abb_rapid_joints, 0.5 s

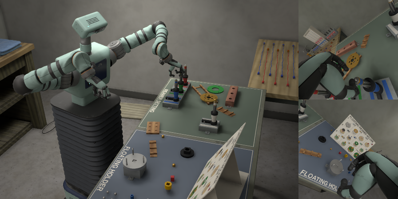R joints 96 99 -55 113 124 -98 71, 456 -333 1207, 0 0 -100, 100 0 0, 14, tips 14 21 91, 14 58 92, 5 36 62. L joints 111 76 -90 118 110 -111 141, 496 261 1085, 0 -1 -100, -75 -66 0, 13, tips 15 -21 91, 14 -57 91, 5 -37 62. Torso joints 244. Base. Camera 1419 -1305 1952, -51 71 -49, 82 57 -3
T_ROB_R: MoveAbsJ [95.5,99.2,-55.2,113.2,123.8,-97.7,70.7], vmax, fine, tool0;
T_ROB_R: g_MoveTo 14.0;
T_ROB_R: Set_thumb [14.2,20.7,90.8];
T_ROB_R: Set_index [14.3,58.1,92.0];
T_ROB_R: Set_middle [5.2,36.4,62.0];
T_ROB_L: MoveAbsJ [110.7,76.1,-89.9,117.8,110.2,-111.0,141.3], vmax, fine, tool0;
T_ROB_L: g_MoveTo 13.5;
T_ROB_L: Set_thumb [14.5,-21.0,90.6];
T_ROB_L: Set_index [14.4,-57.4,91.3];
T_ROB_L: Set_middle [5.0,-36.8,62.1];
Set_torso [244.0];
Set_base [0.0,0.0,0.0];

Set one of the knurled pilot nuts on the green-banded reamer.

T_ROB_R: g_MoveTo 14.5;
T_ROB_R: Set_thumb [14.3,19.9,90.6];
T_ROB_R: Set_index [14.3,58.2,91.9];
T_ROB_R: Set_middle [5.2,36.4,62.1];
T_ROB_L: MoveAbsJ [113.1,76.4,-89.5,116.6,113.4,-113.0,140.4], vmax, fine, tool0;
T_ROB_L: Set_thumb [14.6,-21.1,90.6];
T_ROB_L: Set_index [14.4,-57.4,91.2];
T_ROB_L: Set_middle [5.0,-36.8,61.9];
Set_base [-0.1,-0.1,0.0];
